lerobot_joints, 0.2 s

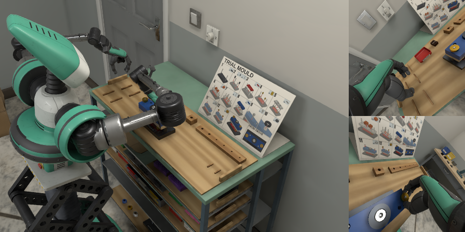R joints 108 24 -99 108 73 -111 137, 465 -78 122, 0 0 -100, 53 -85 0, 15, tips 8 32 123, 24 62 125, 6 62 125, -10 43 55, -22 42 50. L joints 120 83 -99 127 79 -68 35, 461 270 186, 0 0 -100, -98 19 0, 39, tips 15 -20 124, 23 -73 125, 6 -73 125, -10 -40 66, -22 -39 59. Torso joints 240. Base. Camera -306 -1141 1121, 49 63 -61, 79 -61 0
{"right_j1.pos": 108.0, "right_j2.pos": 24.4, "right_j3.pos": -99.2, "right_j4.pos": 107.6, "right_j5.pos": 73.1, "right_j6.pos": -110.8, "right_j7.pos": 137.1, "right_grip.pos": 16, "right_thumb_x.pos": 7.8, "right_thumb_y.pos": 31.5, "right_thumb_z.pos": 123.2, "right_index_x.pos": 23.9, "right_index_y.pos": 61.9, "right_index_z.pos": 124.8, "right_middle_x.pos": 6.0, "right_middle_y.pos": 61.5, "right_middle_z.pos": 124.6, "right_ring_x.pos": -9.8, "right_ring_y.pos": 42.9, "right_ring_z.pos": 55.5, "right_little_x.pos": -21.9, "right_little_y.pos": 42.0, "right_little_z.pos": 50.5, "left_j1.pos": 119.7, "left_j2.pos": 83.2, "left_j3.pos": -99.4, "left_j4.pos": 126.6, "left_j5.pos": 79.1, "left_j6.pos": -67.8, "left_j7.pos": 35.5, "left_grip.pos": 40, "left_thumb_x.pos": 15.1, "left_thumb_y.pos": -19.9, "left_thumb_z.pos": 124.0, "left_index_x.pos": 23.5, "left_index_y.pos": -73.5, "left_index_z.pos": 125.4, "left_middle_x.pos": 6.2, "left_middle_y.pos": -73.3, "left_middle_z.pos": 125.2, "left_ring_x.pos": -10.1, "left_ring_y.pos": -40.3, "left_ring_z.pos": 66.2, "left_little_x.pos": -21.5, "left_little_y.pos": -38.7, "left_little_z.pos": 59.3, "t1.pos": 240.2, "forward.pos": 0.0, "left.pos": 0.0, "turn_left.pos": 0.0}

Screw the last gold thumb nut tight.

{"right_j1.pos": 109.5, "right_j2.pos": 22.8, "right_j3.pos": -100.4, "right_j4.pos": 105.4, "right_j5.pos": 76.0, "right_j6.pos": -111.0, "right_j7.pos": 140.0, "right_grip.pos": 1, "right_thumb_x.pos": 27.6, "right_thumb_y.pos": 63.5, "right_thumb_z.pos": 108.2, "right_index_x.pos": 21.3, "right_index_y.pos": 46.7, "right_index_z.pos": 119.1, "right_middle_x.pos": 5.8, "right_middle_y.pos": 48.2, "right_middle_z.pos": 118.2, "right_ring_x.pos": -10.0, "right_ring_y.pos": 42.7, "right_ring_z.pos": 55.6, "right_little_x.pos": -21.4, "right_little_y.pos": 41.6, "right_little_z.pos": 50.8, "left_j1.pos": 119.7, "left_j2.pos": 83.2, "left_j3.pos": -99.4, "left_j4.pos": 126.4, "left_j5.pos": 79.2, "left_j6.pos": -67.8, "left_j7.pos": 35.3, "left_grip.pos": 40, "left_thumb_x.pos": 15.0, "left_thumb_y.pos": -20.1, "left_thumb_z.pos": 124.0, "left_index_x.pos": 23.4, "left_index_y.pos": -73.8, "left_index_z.pos": 125.5, "left_middle_x.pos": 6.6, "left_middle_y.pos": -73.2, "left_middle_z.pos": 125.5, "left_ring_x.pos": -10.1, "left_ring_y.pos": -40.4, "left_ring_z.pos": 66.3, "left_little_x.pos": -21.2, "left_little_y.pos": -38.4, "left_little_z.pos": 59.3, "t1.pos": 239.1, "forward.pos": 0.0, "left.pos": 0.2, "turn_left.pos": 0.0}
